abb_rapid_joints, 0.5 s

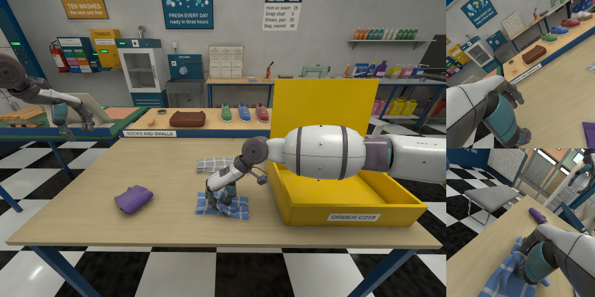R joints 121 39 -102 103 108 -45 -36, 671 8 21, 1 0 -100, -1 100 0, 8, tips 22 42 153, 34 73 155, 9 68 155. L joints 146 71 -106 91 -95 62 -158, 800 521 255, 0 0 -100, -100 0 0, 60, tips 21 -18 153, 34 -98 154, 9 -99 154. Torso joints 367. Base. Head 0 32. Camera 245 0 520, 85 0 -52, 0 -100 0
T_ROB_R: MoveAbsJ [121.2,38.9,-102.2,103.5,107.7,-45.4,-36.2], vmax, fine, tool0;
T_ROB_R: g_MoveTo 8.2;
T_ROB_R: Set_thumb [21.6,41.9,153.4];
T_ROB_R: Set_index [33.8,72.6,154.5];
T_ROB_R: Set_middle [9.0,68.3,154.8];
T_ROB_L: MoveAbsJ [146.0,71.1,-105.7,91.0,-95.2,62.2,-158.2], vmax, fine, tool0;
T_ROB_L: g_MoveTo 60.2;
T_ROB_L: Set_thumb [21.3,-17.9,152.8];
T_ROB_L: Set_index [34.1,-98.3,154.4];
T_ROB_L: Set_middle [9.0,-98.7,154.1];
Set_torso [367.5];
Set_base [0.0,0.0,0.0];
Set_head [-0.1,31.5];

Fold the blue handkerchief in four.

T_ROB_R: MoveAbsJ [121.0,38.8,-102.4,103.3,107.4,-45.3,-36.3], vmax, fine, tool0;
T_ROB_R: g_MoveTo 0.0;
T_ROB_R: Set_thumb [21.6,46.6,153.1];
T_ROB_R: Set_index [33.9,62.5,154.8];
T_ROB_R: Set_middle [9.3,62.1,154.3];
T_ROB_L: MoveAbsJ [146.0,71.0,-105.8,90.8,-95.1,62.1,-158.2], vmax, fine, tool0;
T_ROB_L: g_MoveTo 60.5;
T_ROB_L: Set_thumb [21.4,-17.7,152.8];
T_ROB_L: Set_index [34.0,-98.5,154.4];
T_ROB_L: Set_middle [9.0,-98.8,154.0];
Set_base [0.1,-0.2,0.0];
